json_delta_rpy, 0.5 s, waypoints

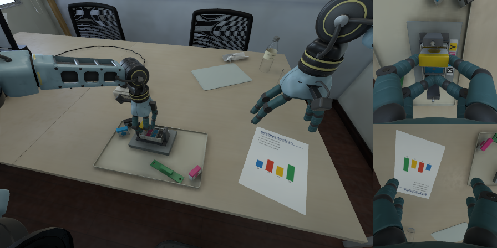R 451 -165 262, 0 0 -100, 0 100 0, 112, tips 19 -66 131, 19 66 131, -19 66 131, -19 -66 131. L 495 241 92, -2 0 -100, 100 -4 -2, 37, tips 19 25 130, 19 -28 132, -19 -4 124, -19 6 125. Base. Camera 131 16 552, 65 13 -75, 20 -98 0

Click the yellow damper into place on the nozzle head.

{"right": {"position": {"x": -0.6, "y": -0.1, "z": 0.3}}, "left": {"position": {"x": -0.7, "y": 0.3, "z": -14.4}, "rotation": {"roll": 0.0, "pitch": -0.1, "yaw": 0.0}, "grip": 0.19, "thumb": {"thumb_x": 0.0, "thumb_y": -33.0, "thumb_z": -14.0}, "index": {"index_x": 0.0, "index_y": 51.0, "index_z": -31.5}, "middle": {"middle_x": 0.0, "middle_y": 23.6, "middle_z": -16.8}, "ring": {"ring_x": 0.0, "ring_y": -24.5, "ring_z": -16.8}}}
